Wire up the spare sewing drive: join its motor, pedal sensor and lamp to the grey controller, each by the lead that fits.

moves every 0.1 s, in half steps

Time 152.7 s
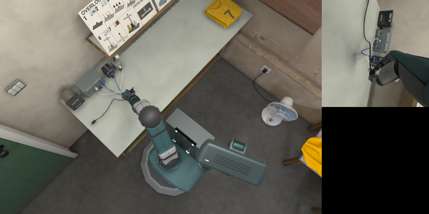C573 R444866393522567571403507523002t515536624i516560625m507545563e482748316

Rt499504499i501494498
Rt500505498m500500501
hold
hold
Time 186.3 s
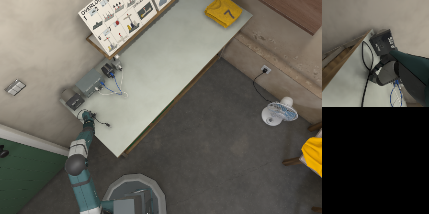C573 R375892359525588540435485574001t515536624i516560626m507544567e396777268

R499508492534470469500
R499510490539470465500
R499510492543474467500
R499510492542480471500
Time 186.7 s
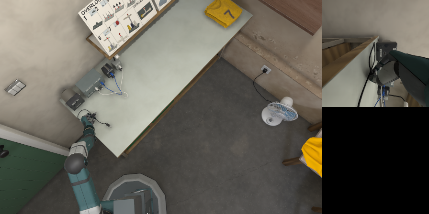C573 R375893358532566568417484554001t514536624i516560626m507544567e394781270

R500508494534486478500
R500506496523492486500
R500504498513496493500
hold
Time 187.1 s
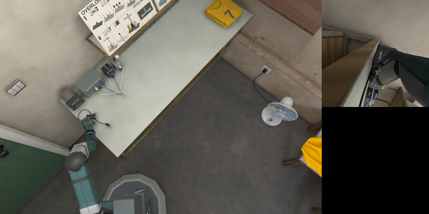C573 R374893358533548581412485545002t515535624i516561626m507544567e393786272

hold
hold
hold
hold
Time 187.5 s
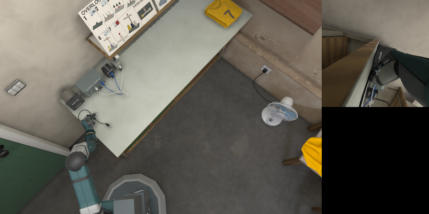C573 R375893358533548581412485545002t515535624i516561626m507544567e393787273

hold
hold
hold
hold
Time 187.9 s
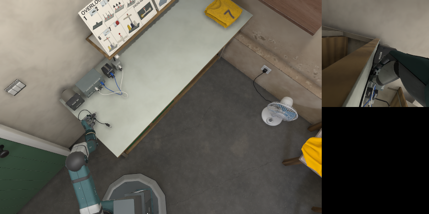C573 R375893358533548581412485545002t515535624i516561626m507544567e393787273

hold
hold
hold
hold
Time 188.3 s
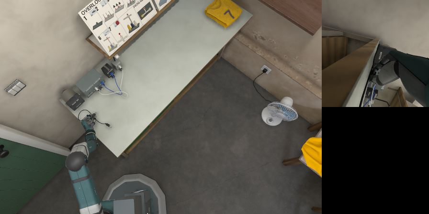C573 R375893358533548581412485545002t515535624i516561626m507544567e393787273

hold
hold
hold
hold
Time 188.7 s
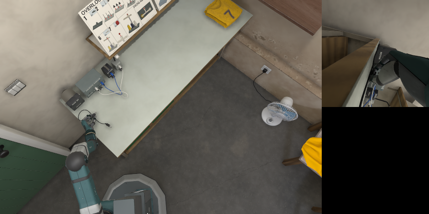C573 R375893358533548581412485545002t515535624i516561626m507544567e393787273

hold
hold
hold
hold
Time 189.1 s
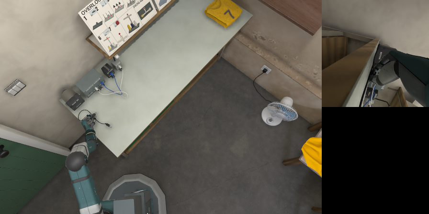C573 R375893358533548581412485545002t515535624i516561626m507544567e393787273

hold
hold
hold
hold
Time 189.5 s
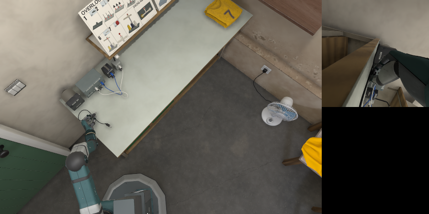C573 R375893358533548581412485545002t515535624i516561626m507544567e393787273

hold
hold
hold
hold
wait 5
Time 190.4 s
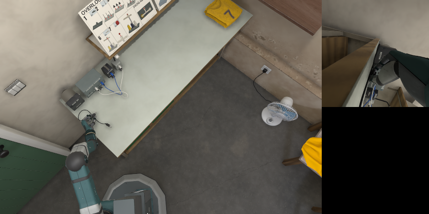C573 R375893358533548581412485545002t515535624i516561626m507544567e393787273

hold
hold
hold
hold
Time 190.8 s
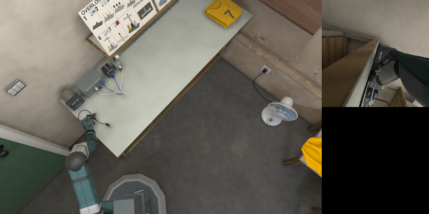C573 R375893358533548581412485545002t515535624i516561626m507544567e393787273

hold
hold
hold
hold
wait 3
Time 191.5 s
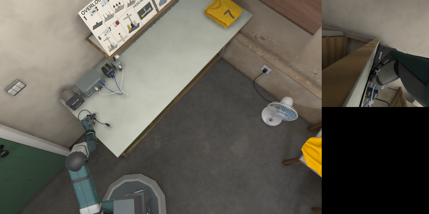C573 R375893358533548581412485545002t515535624i516561626m507544567e393787273

hold
hold
hold
hold
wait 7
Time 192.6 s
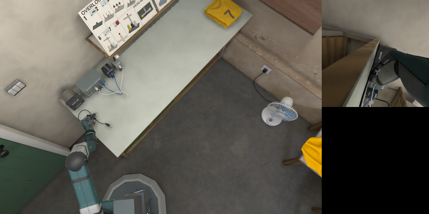C573 R375893358533548581412485545002t515535624i516561626m507544567e393787273

hold
hold
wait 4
Rt501506498i501493498
R500496500t501508498i501492498m500501499
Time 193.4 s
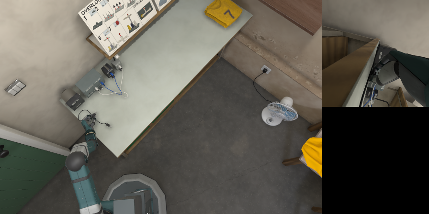C573 R375893358533548581412485545002t515535624i516561626m507544567e393787273

R500492500i501492497m500501498
R500486500498500498500m500500497
R500478500498498496500m500500497
R500470500498498494500
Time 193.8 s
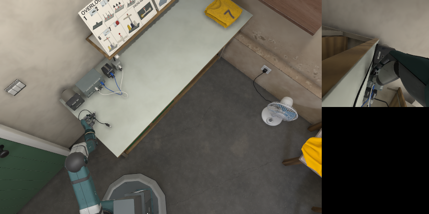C573 R375890358534548581412487545002t515535624i516560625m507544564e393784271

R502466498497498492500m500501499
R504456498497494484500
R504448500500492476500
R506440498500488468500
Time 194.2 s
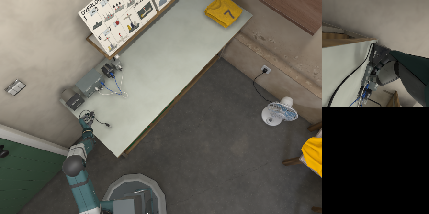C573 R375881358536545582409498541002t515535624i516560625m507545563e394775266

R508436499501484460500
R512432497504480452500
R514428497504478446500
R516424497505474440500
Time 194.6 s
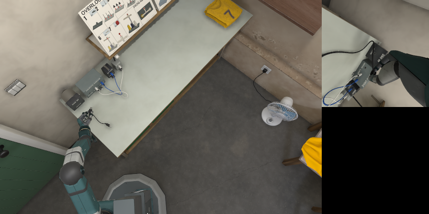C573 R377865358537529588409531528002t515536624i516560625m507545563e397764257

R520424498505472436500t501510497i501490497
R522422498505470436500t501509498i501491498
R522422498505470436500t501510497i501490497
R524420498505468438500t501508497i501491497m500500499
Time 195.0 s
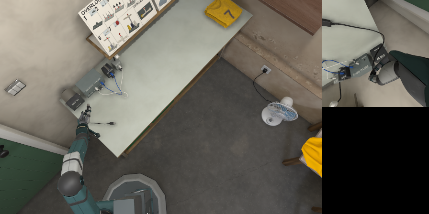C573 R381847357525510596430570511002t515536624i516560625m507545563e401754247

R524418500503468440500t501510497i502489497
R526416502502470444500t501512496i502488496
R530414504502474452500t501514495i502486495
R534410507501480460500t502512496i502488496
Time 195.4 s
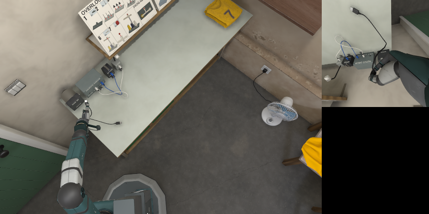C573 R385828357505502600464593500002t514536624i516560625m507545562e405747236

R536406507501484466500t502513495i502487495
R537402511500488474500t502512496i502488496
R539402513499494482500t501513495i502487495
R547406518499502490500t501512496i502488496
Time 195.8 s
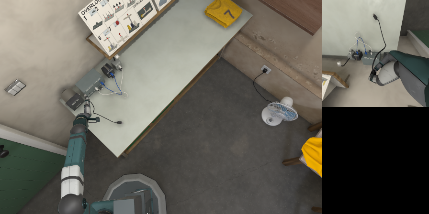C573 R392807359496502600484599497002t515536624i516559625m507545562e409743227

R552410522498506494500t501507498i501493498
R558424528500510498500
R562436533502512500500
R567450537502512500500
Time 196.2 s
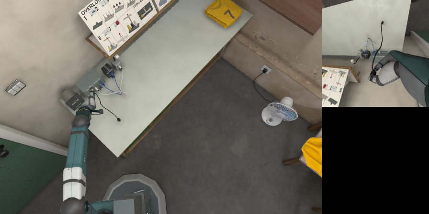C573 R405790365502503600486599497002t515535624i516560625m507545562e411742227

R573460540500514500500
R579474544500514500500
R583488548500514500500
R583494548502514500500t501509497i502490497
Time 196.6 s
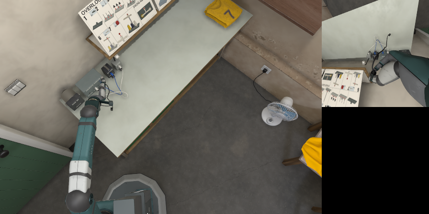C573 R421784374512503599486599498002t515535624i516560625m507545562e414746235

R581498546502512500500t501511497i502489496
R573500540500512500500t501513496i502487495
R564500535500510500500t501514496i502485495
R552498530502508500500t501513496i502487496
